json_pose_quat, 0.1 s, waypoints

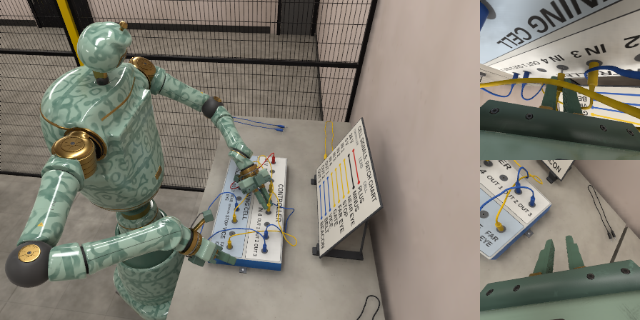R 478 -347 187, 68 18 -71, 66 -55 50, 22. L 564 -49 86, 53 -52 -67, 70 71 0, 12. Base. Camera 607 -852 1024, -13 73 -67, 99 15 -2
{"right": {"position": [0.478, -0.347, 0.187], "rotation": [0.100, 0.801, 0.461, 0.369], "gripper": 0.022}, "left": {"position": [0.564, -0.049, 0.086], "rotation": [0.378, 0.345, 0.845, -0.154], "gripper": 0.012}, "base": [0.000, 0.000, 0.000]}

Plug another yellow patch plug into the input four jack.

{"right": {"position": [0.479, -0.347, 0.187]}, "left": {"position": [0.566, -0.049, 0.082], "rotation": [0.377, 0.343, 0.846, -0.157], "gripper": 0.000}, "base": [0.000, 0.000, 0.001]}
